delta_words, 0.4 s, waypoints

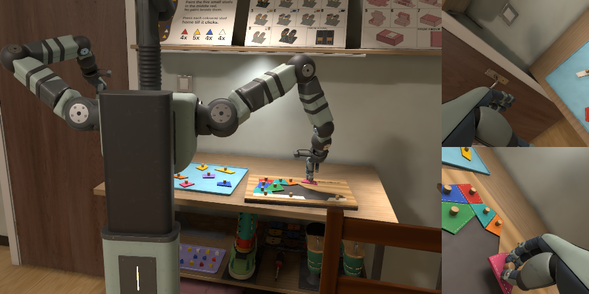R 357 511 1431, 0 100 0, 10 0 99, 7, tips 13 31 105, 20 52 105, 5 49 105, -9 34 53. L -480 248 1572, 0 100 0, -6 0 -100, 81, tips 13 10 103, 18 -89 104, 3 -89 105, -11 -90 102. Base. Camera 1364, 0 26 96, 100 -2 0

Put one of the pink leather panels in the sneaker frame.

R right 80 down 12 near 43 ccw 15 close 7t500503499i499499500m500499499r500500500 L right 1 up 1 near 2 tipaway 0 B500500500
